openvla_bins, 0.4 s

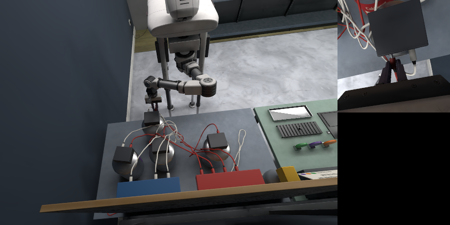R -95 -23 1147, 10 76 64, -99 9 4, 15. Base. Camera 1910, -9 -53 -84

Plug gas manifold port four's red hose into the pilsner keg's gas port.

128 123 131 128 128 128 0 128 128 128
